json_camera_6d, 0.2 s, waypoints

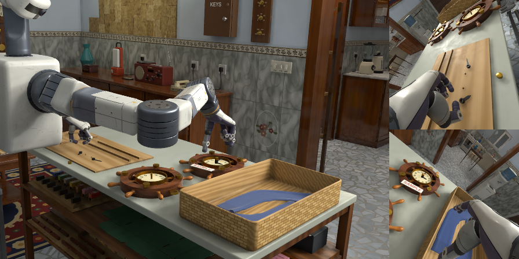R 75 53 1396, -3 97 25, 71 -15 69, 96, tips 15 -13 123, 24 106 124, 7 106 126, -9 40 66, -21 39 59. L -507 69 1879, -3 97 25, -99 -7 15, 12, tips 17 -27 106, 17 -65 107, 6 -44 74, -10 -40 66, -22 -39 59. Base. Camera 599, 3 -97 -25
{"right": {"position": [0.075, 0.053, 1.396], "rotation": [-0.702, -0.200, 0.684, 0.712, -0.154, 0.685], "gripper": 0.096, "thumb": [0.015, -0.013, 0.123], "index": [0.024, 0.106, 0.124], "middle": [0.007, 0.106, 0.126], "ring": [-0.009, 0.040, 0.066], "little": [-0.021, 0.039, 0.059]}, "left": {"position": [-0.507, 0.069, 1.879], "rotation": [-0.166, 0.238, -0.957, -0.986, -0.067, 0.154], "gripper": 0.012, "thumb": [0.017, -0.027, 0.106], "index": [0.017, -0.065, 0.107], "middle": [0.006, -0.044, 0.074], "ring": [-0.010, -0.040, 0.066], "little": [-0.022, -0.039, 0.059]}, "base": [0.000, 0.000, 0.000]}

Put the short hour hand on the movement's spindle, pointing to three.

{"right": {"position": [0.075, 0.053, 1.396], "rotation": [-0.702, -0.199, 0.684, 0.712, -0.154, 0.686], "gripper": 0.096, "thumb": [0.015, -0.013, 0.123], "index": [0.024, 0.106, 0.124], "middle": [0.007, 0.106, 0.126], "ring": [-0.009, 0.040, 0.066], "little": [-0.021, 0.039, 0.060]}, "left": {"position": [-0.509, 0.081, 1.885], "rotation": [-0.154, 0.244, -0.958, -0.988, -0.071, 0.140], "gripper": 0.013, "thumb": [0.017, -0.027, 0.106], "index": [0.017, -0.067, 0.108], "middle": [0.006, -0.044, 0.075], "ring": [-0.010, -0.040, 0.066], "little": [-0.021, -0.039, 0.060]}, "base": [0.000, 0.000, 0.000]}
